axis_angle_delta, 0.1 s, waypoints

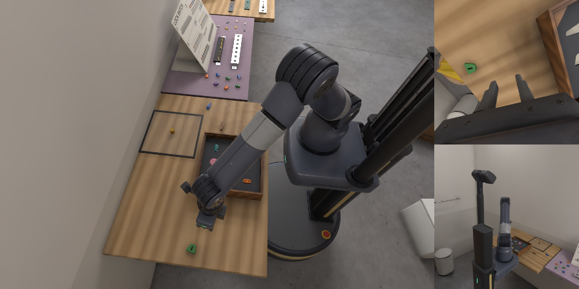R 425 348 81, 0 -1 -100, -19 -98 1, 38. Base. Camera 382 596 871, 6 -56 -83, -99 -12 1

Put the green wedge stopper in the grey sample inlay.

position: 3.0 4.7 -1.0; rotation: 0.19 -0.16 -0.97 2.6
base: 0.0 0.0 0.0
